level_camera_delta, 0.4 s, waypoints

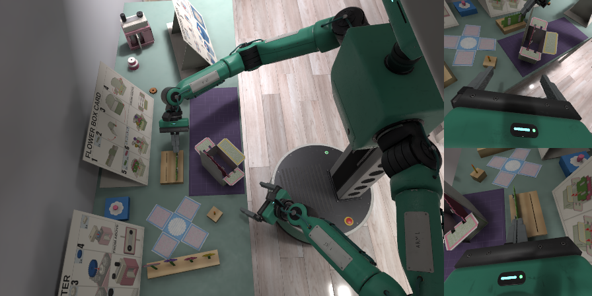R -208 1119 566, 2 66 -75, -100 -3 -6, 0. L 86 1052 343, -63 61 49, 62 1 79, 106. Base. Camera 1989, -2 89 45, 100 2 0

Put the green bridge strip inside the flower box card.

R502473501500500500499 L500500500500500500500 B500500500
